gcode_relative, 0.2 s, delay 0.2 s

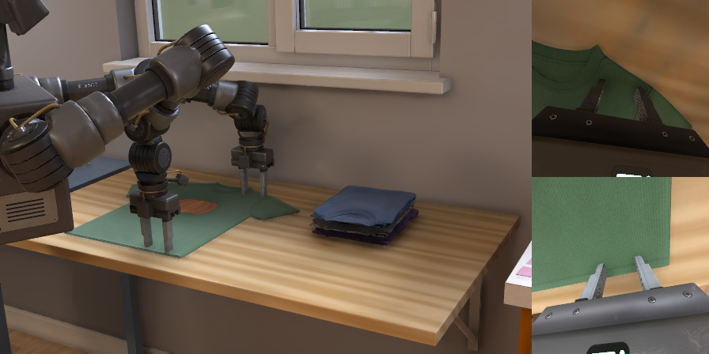R 342 -38 18, 0 0 -100, 53 -85 0, 49. L 700 191 15, 0 0 -100, 54 -84 0, 51. Base. Camera -130 -1582 662, 42 86 -30, 89 -45 -4

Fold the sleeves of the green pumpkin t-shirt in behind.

T1 G91 G1 X-0.3 Y0.0 Z-2.1
T2 G91 G1 X0.1 Y0.3 Z-0.9 A0.0 B0.0 C0.0 S49.0
